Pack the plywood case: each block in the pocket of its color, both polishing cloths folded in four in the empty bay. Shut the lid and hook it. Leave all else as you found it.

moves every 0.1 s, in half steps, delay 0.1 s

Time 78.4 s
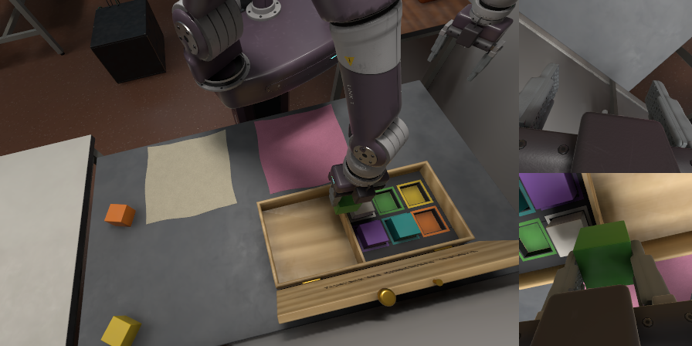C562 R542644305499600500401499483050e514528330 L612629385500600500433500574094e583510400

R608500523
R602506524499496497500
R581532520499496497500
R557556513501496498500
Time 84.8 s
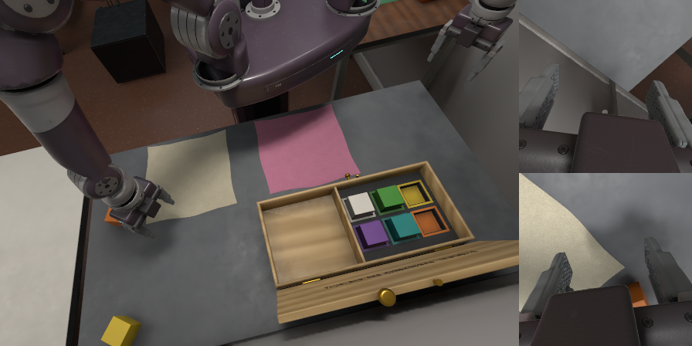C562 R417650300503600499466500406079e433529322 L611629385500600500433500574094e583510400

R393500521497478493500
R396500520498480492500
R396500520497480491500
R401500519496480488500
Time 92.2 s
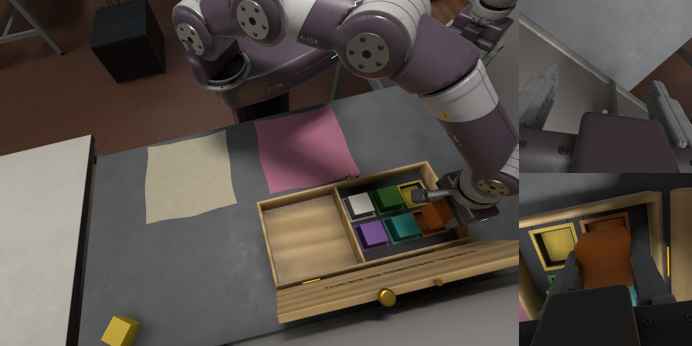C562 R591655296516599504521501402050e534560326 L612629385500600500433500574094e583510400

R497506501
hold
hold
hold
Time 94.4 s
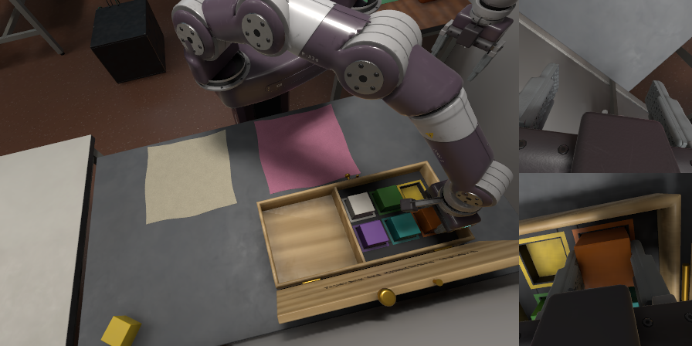C562 R591664296517598504521500402050e534566325 L612629385500600500433500574094e583510400

R497504501
hold
hold
R497498501500500500511
R497494501
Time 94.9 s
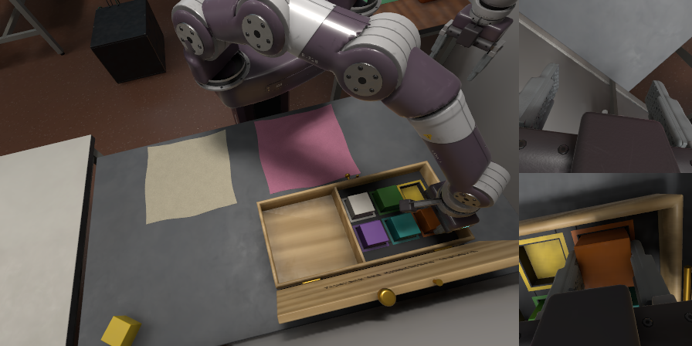C562 R591665296518598504521500402050e534566325 L612629385500600500433500574094e583510400

R497478501
R494456501
R487432498500502500500
R475422495501508503511
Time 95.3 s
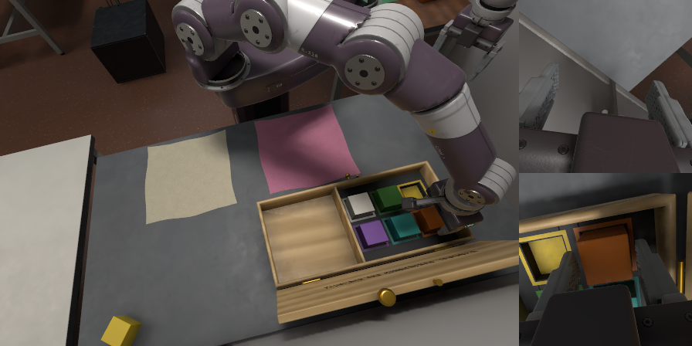C562 R590658296518598503521500402061e533558325 L612629385500600500433500574094e583510400

R441444486500518507500
R408476478500528510506
R394492473500534510500
R392498474500534510500
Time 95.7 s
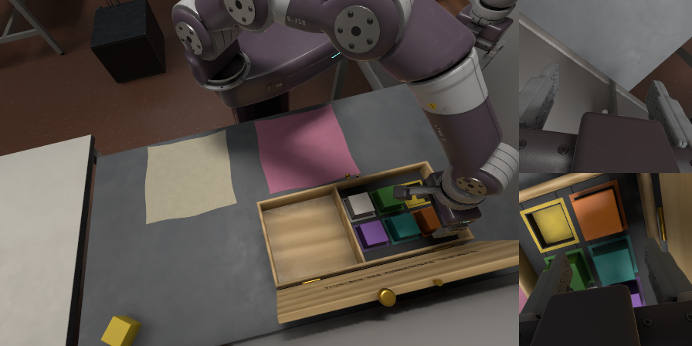C562 R576649292514599501505500400078e525545324 L612629385500600500433500574094e583510400

R391500475502534511500
R389500477502534511500
R391500478502534511500
R394500478500534510503
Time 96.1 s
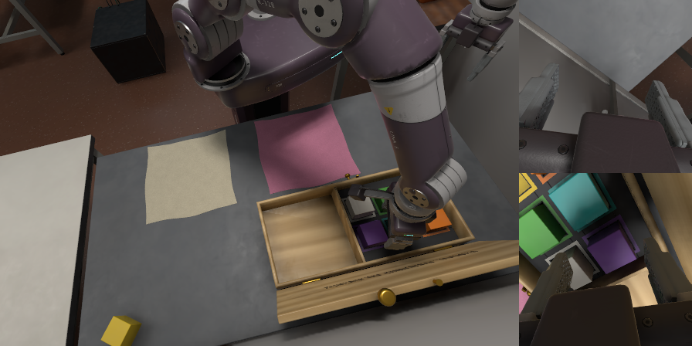C562 R552649287507600499479501402078e515538319 L612629385500600500433500574094e583510400

R392500477502534508500
R391500478503534507500
R393500479501534506500
R394500478501534506500
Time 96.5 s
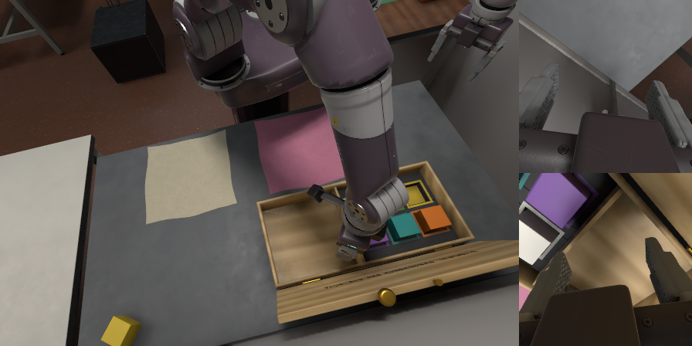C562 R529649282502600500455501411081e504534315 L612629385500600500433500574094e583510400

R394500478502534504500
R394500478501534503500
R394500478501536503500
R396500479501536503500
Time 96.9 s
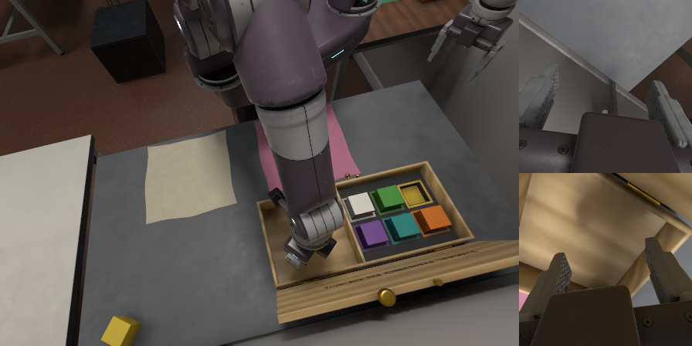C562 R506649277501600500433501426081e490532310 L612629385500600500433500574094e583510400

R396500479499534502500
R395500476499534502500
R397500473499534502500
R399500467499534502500
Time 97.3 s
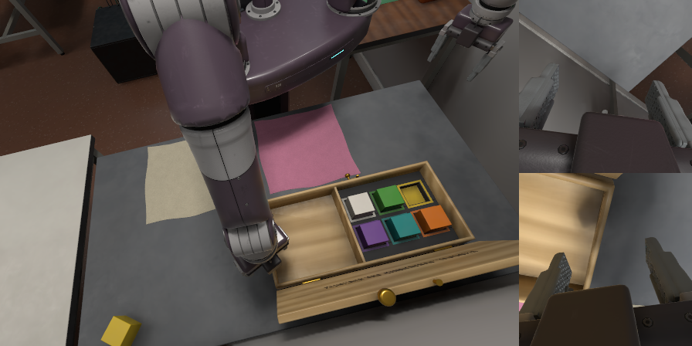C562 R480650271501600500414501448081e476532307 L611629385500600500433500574094e583510400

R403500457497534501500
R407500448494532501500
R409500442493532500500
R410500440493532500500
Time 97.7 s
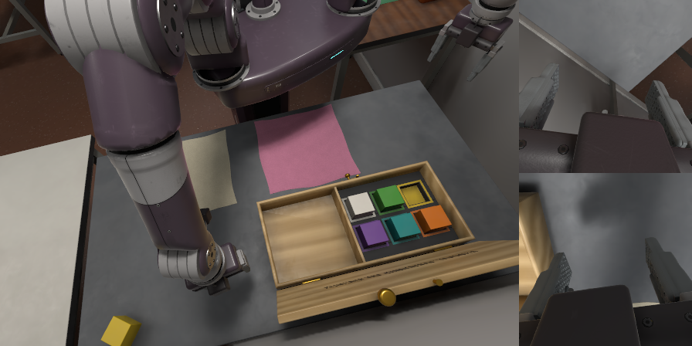C562 R462650262501600498405501468081e463536303 L611629385500600500433500574094e583510400

R408500443493532500500
R404500448492534502500
R401500456492534502500
R397498463490534500500
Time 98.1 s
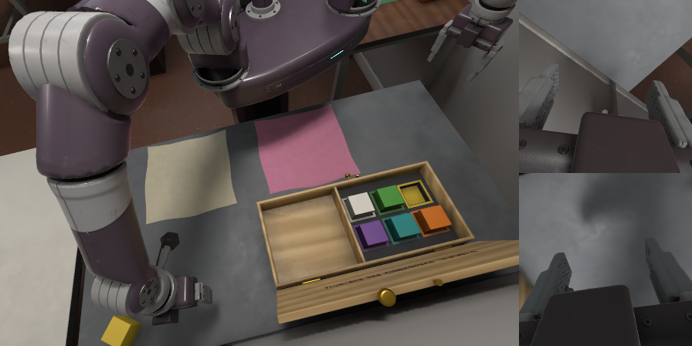C562 R442650250501600493400500493081e451543300 L611629384500600500433500574094e583510400

R396498464489534502500
R396498467491534503500
R398500468492534504500
R405500468493532503500
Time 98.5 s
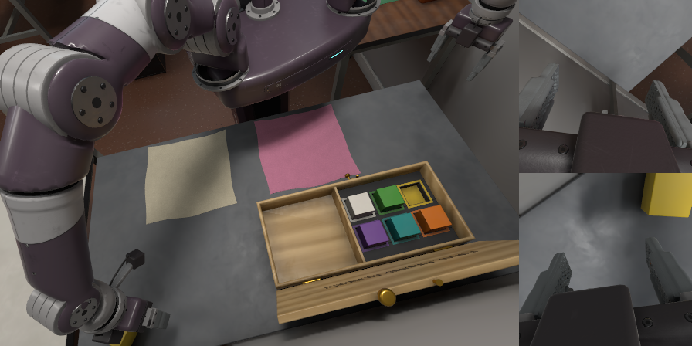C562 R419650242498599487402500518081e440551300 L611629384500600500433500574094e583510400

R424498477493526503500
R447498485493518503500
R473498493
R491496499
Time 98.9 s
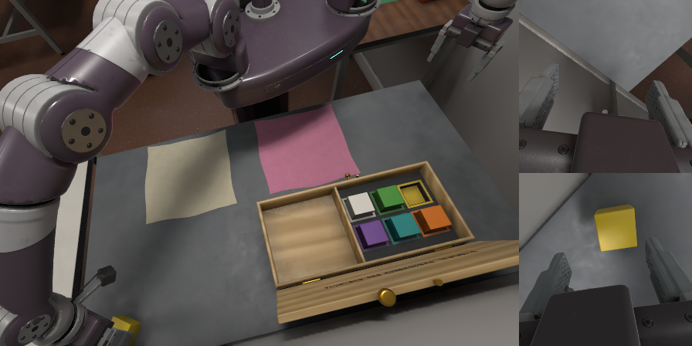C562 R404651238494599484406500535081e435557300 L611629384500600500433500574094e583510400

R497496501499502502500
hold
hold
hold
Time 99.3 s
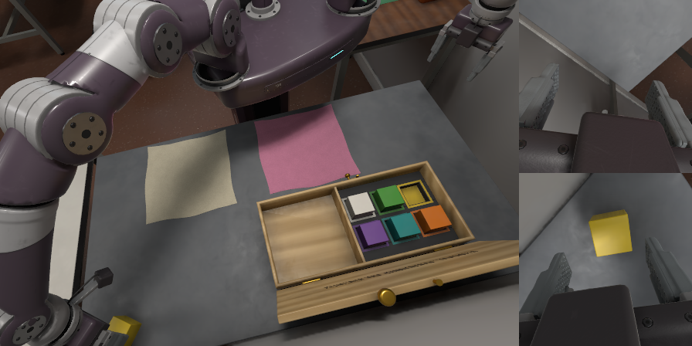C562 R404651238494598484407500536081e435557300 L611629384500600500433500574094e583510400

hold
R503496502
R505496503
hold
hold
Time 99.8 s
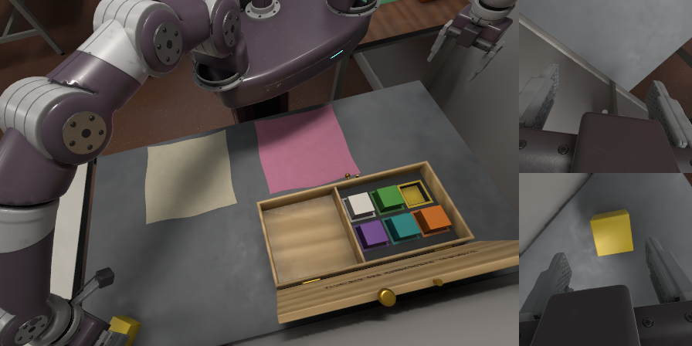C562 R404651238494598484407500535081e435557300 L611629384500600500433500574094e583510400

hold
R494508508
R489522509500498500500
R489534505
R493540500
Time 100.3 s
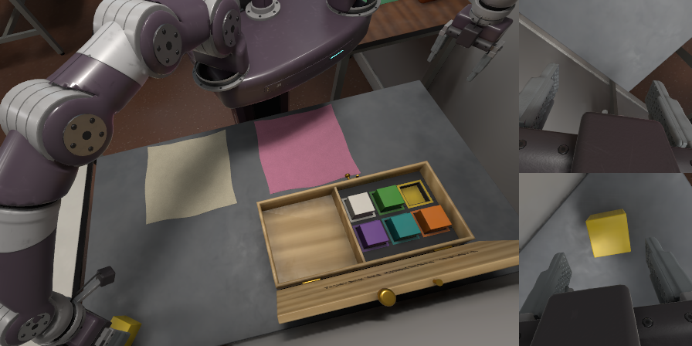C562 R403654238494599484406500535081e434561299 L611629384500600500433500574094e583510400

R497542498
R498542496
R499538494
R501530496
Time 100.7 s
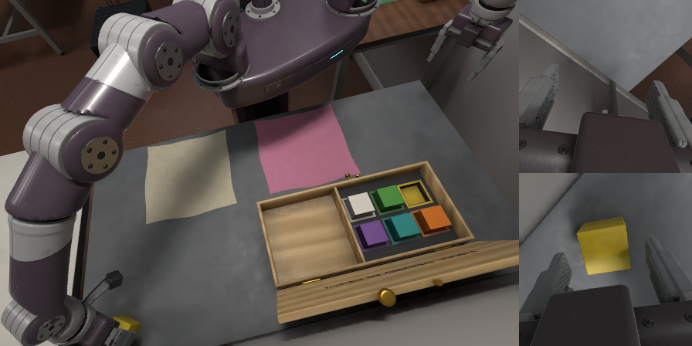C562 R402664237494599484406500535081e433571298 L611629384500600500433500574094e583510400

R500516500
hold
R501496503
R501496503500500500460
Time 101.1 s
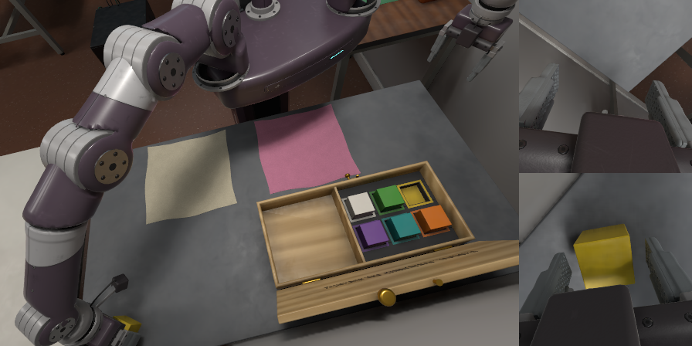C562 R402668237494599484406500535081e433573298 L611629384500600500433500574094e583510400

R501498503500500500460
R500496500498500499460
R502496501498500499490
R501494503500500500490
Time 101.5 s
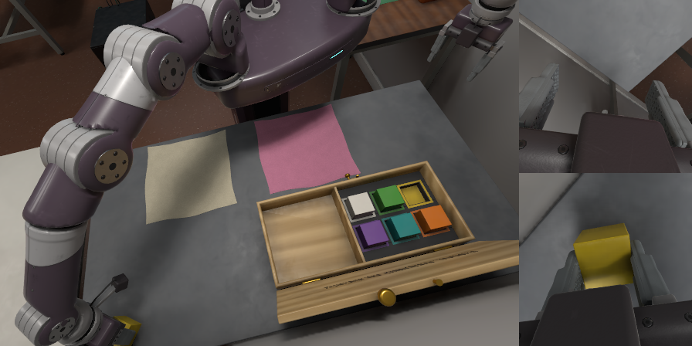C562 R402668237494599484406500535050e433574298 L611629384500600500433500574094e583510400

R501476503500500500490
R501452503
R502422504
R510404507502498501500
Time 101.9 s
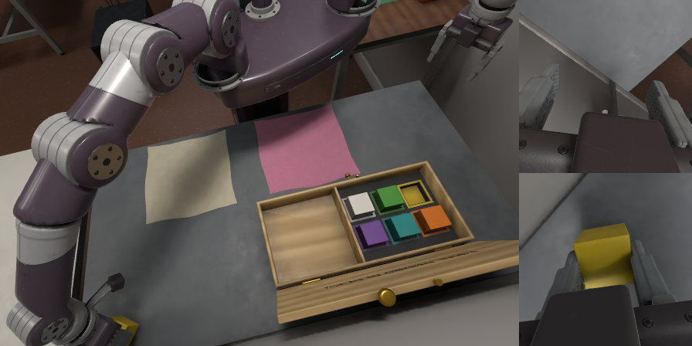C562 R402661237494598483406500535050e433565299 L611629384500600500433500574094e583510400

R536410518502488501500
R566430531503478499500
R588460541504472498500
R600484545504468498500
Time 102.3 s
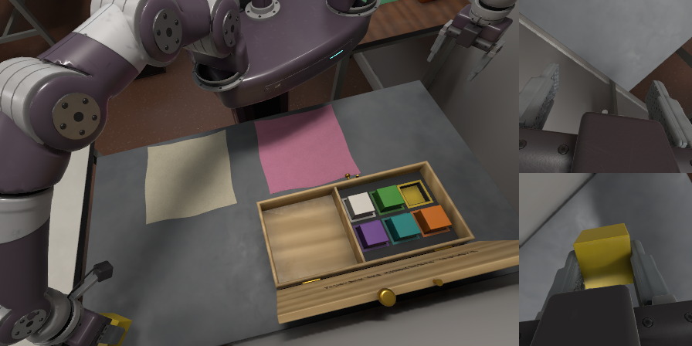C562 R412644241495598483403499524050e440545302 L611629385500600500433500574094e583510400

R603496547508466498500
R604500550513466499500
R603500552514464497500
R603498552516464499500
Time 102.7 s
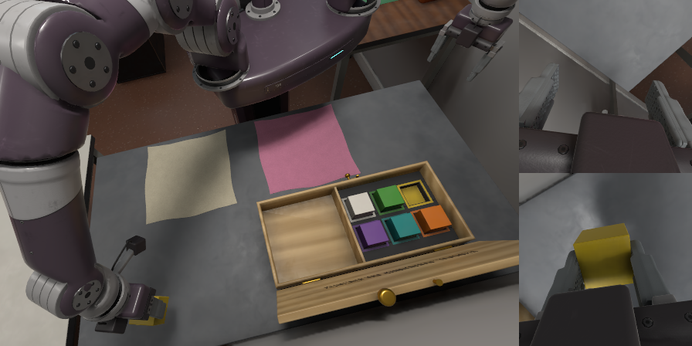C562 R434644250499599489400499498050e451536305 L611629384500600500433500574094e583510400

R602498553514466500500
R602498553510466500500
R601498555507466500500
R600498552507466500500
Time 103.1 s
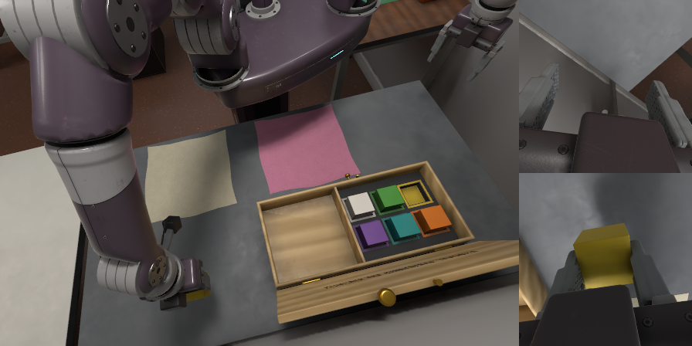C562 R457643261500600497404499472050e464531307 L611629384500600500433500574094e583510400

R601498548506466499500
R603498547503464499500
R603498544501464498500
R602498542501466498500
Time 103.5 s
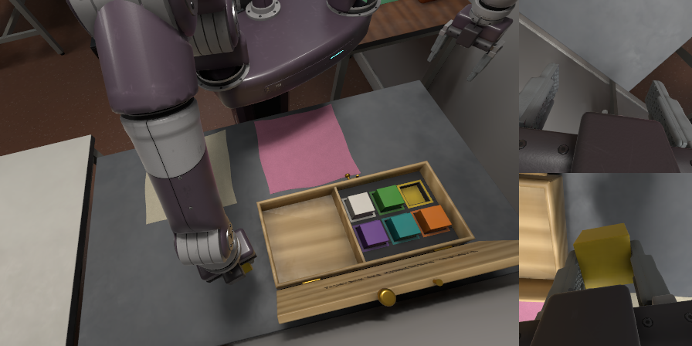C562 R479643271499600499415499448050e478527311 L611629384500600500433500574094e583510400

R601498541501466498500
R602500542501466498500
R601500543501466498500
R600498545501466498500
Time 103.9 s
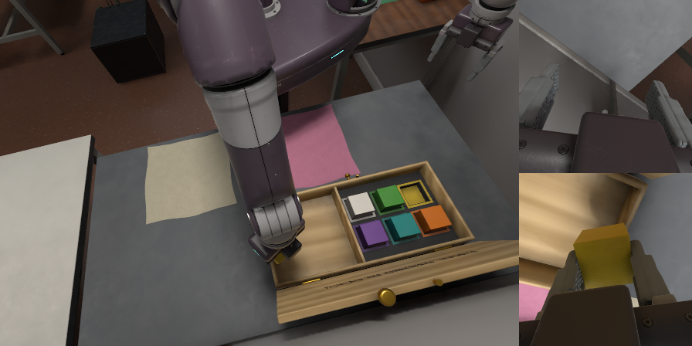C562 R502644279499600499431499428050e491527315 L611629385500600500433500574094e583510400

R602498546501464498500
R601498543501466498500
R601498543502466497500
R601500543502466497500
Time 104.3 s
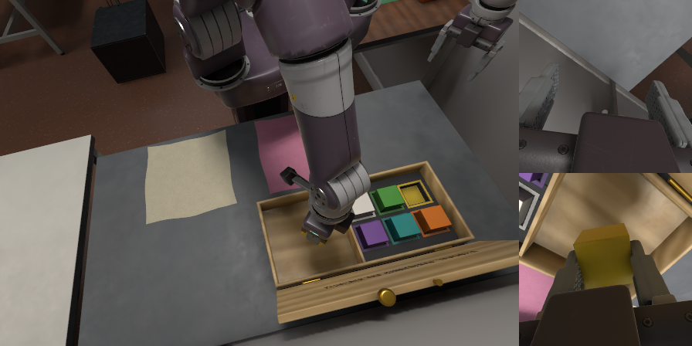C562 R525643289499600499452499412050e505528322 L612629385500600500433500574094e583510400

R601500543501466496500
R601500543499466494500
R603498544498464492500
R603498544500466490500
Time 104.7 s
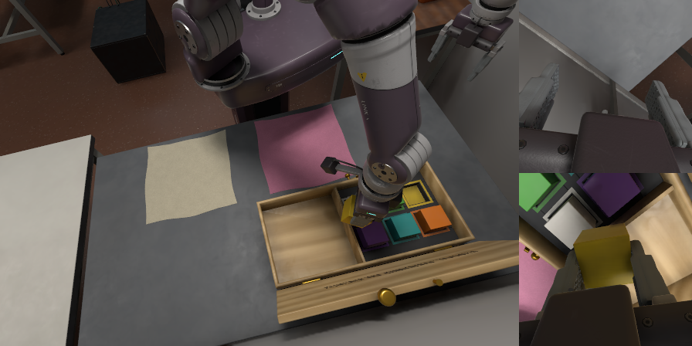C562 R548644298501600499477499403050e516531328 L612629385500600500433500574094e583510400

R603498544501466488500
R603498544500466486500
R603500544501466484500
R601506543501466484500
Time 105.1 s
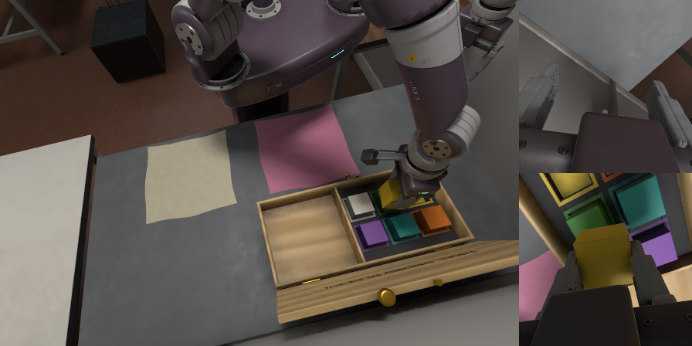C562 R571644307509600500502500400050e526536334 L612629385500600500433500574094e583510400

R583530535502472487500
R558554525501480491500
R528558512500490493500
R507548505
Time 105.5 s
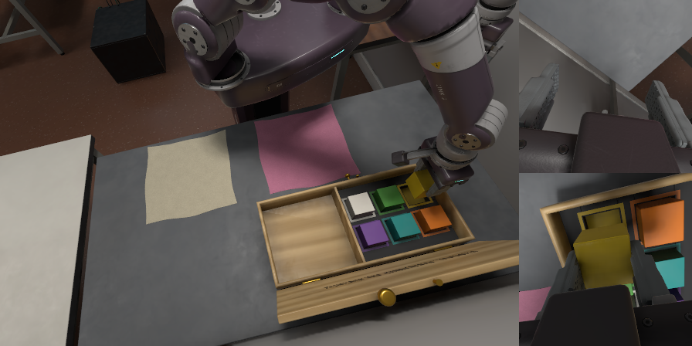C562 R587652314515599504521500402050e533548335 L612629385500600500433500574094e583510400

R499526502
R497508501
R497500501
hold
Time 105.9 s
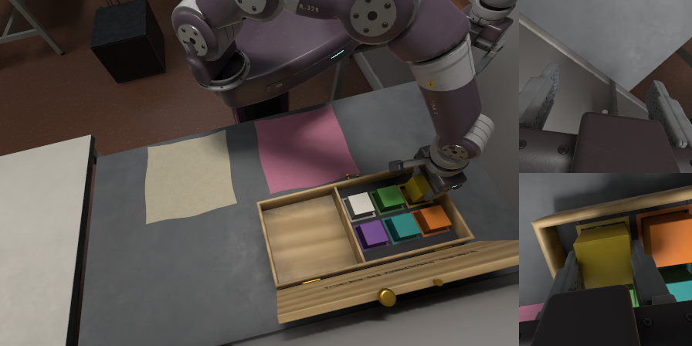C562 R587657314517598504521500402050e534550335 L612629385500600500433500574094e583510400

hold
hold
R496498499
hold
hold
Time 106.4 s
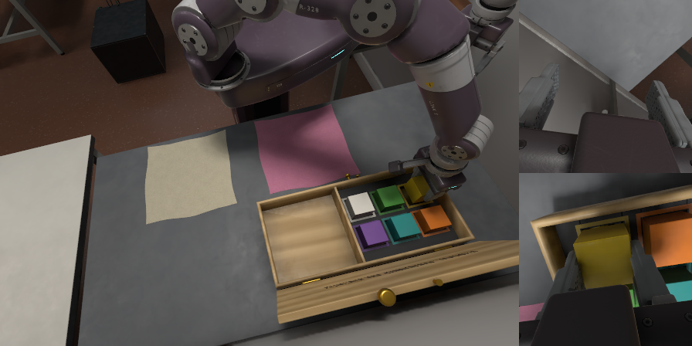C562 R587657314517598504521500402050e534551335 L612629385500600500433500574094e583510400

R497498501
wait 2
R496500502
R493504503
R494508501
R496510499
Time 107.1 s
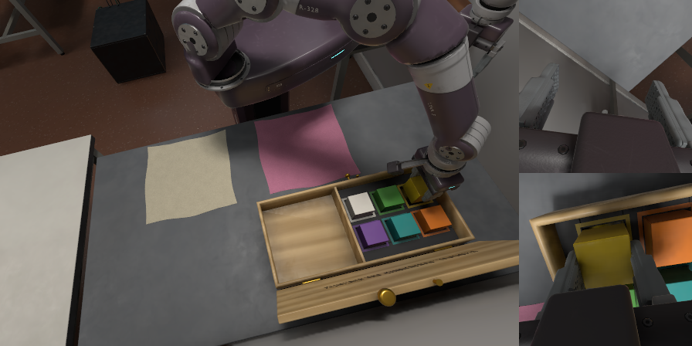C562 R586659314517598504521500402050e534551335 L612629385500600500433500574094e583510400

R497508501
R497508501
R497508501
R497508501
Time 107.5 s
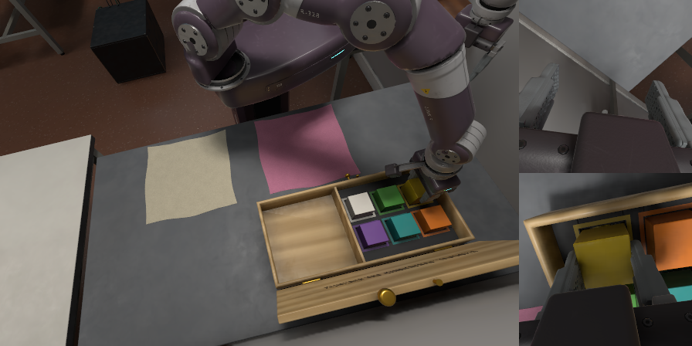C562 R586661314517598504521500402050e534553334 L612629385500600500433500574094e583510400

R497510501
R499510502
R499508502
R497508501
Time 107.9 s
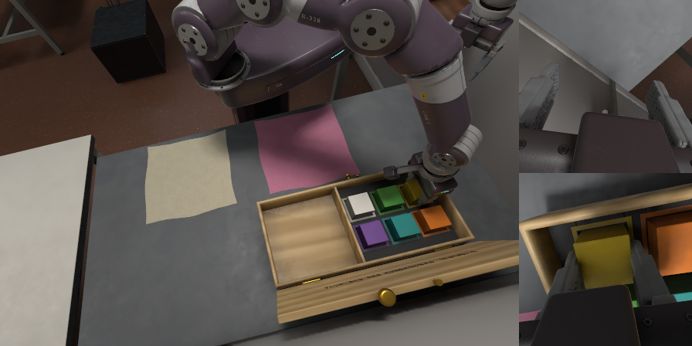C562 R586664314517598504521500402050e535555334 L612629385500600500433500574094e583510400

R497506501
R497502501
hold
Re506498495 Le499500502
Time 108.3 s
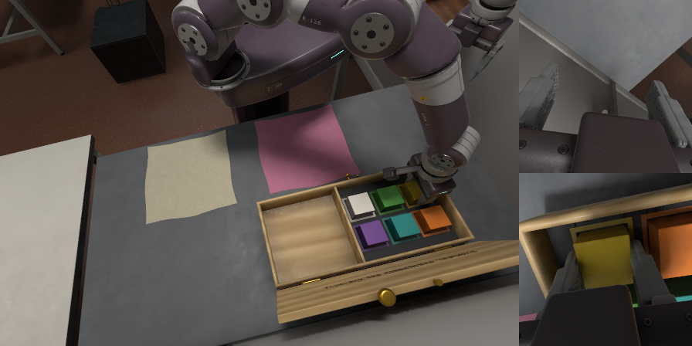C562 R586665314517598503521500402050e535556334 L612629385500600500433500574094e583510400

hold
hold
hold
R497500501500500500511
R497496501
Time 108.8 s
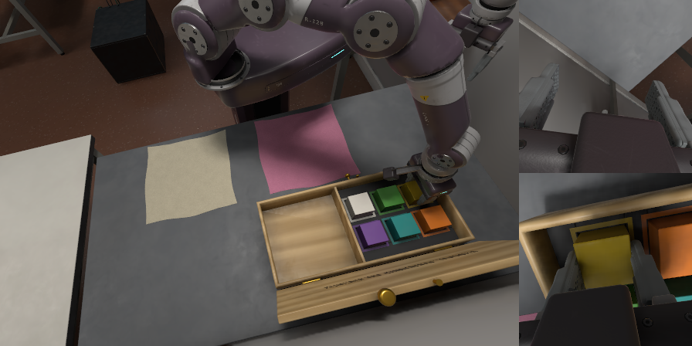C562 R586665314517599503521500402050e536555334 L612629385500600500433500574094e583510400

R497484501
R497466501
R496446502
R499434502
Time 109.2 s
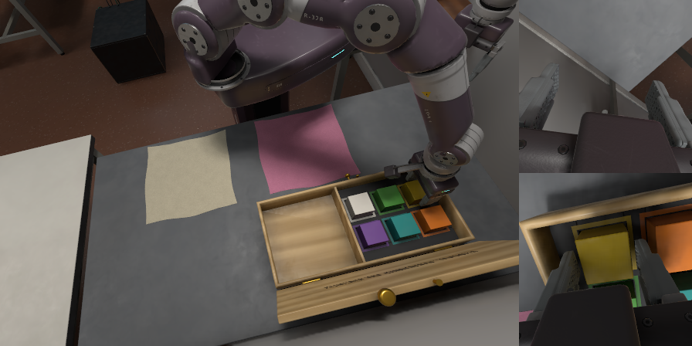C562 R586660314517599503521500402061e534549335 L612629385500600500433500574094e583510400

R499444502
R497458501
R497476501
hold
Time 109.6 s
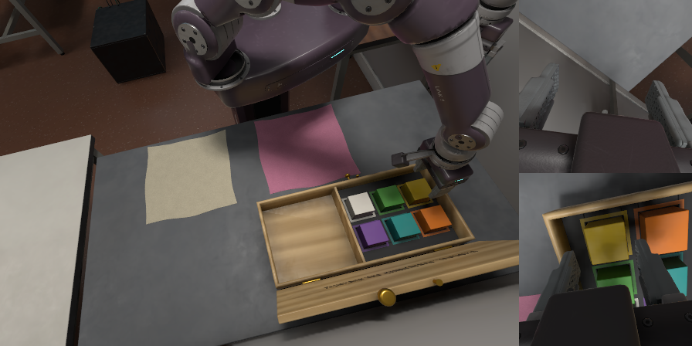C562 R586649314517598503521500402061e532543336 L612629385500600500433500574094e583510400

hold
hold
B498499498
B490495492
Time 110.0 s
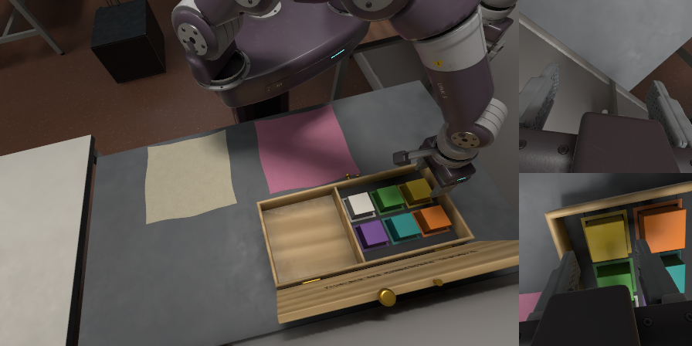C562 R586649314517599503521500402061e532543336 L612629385500600500433500575094e582510400

B479490484
B468486475
B459482468
B451478463
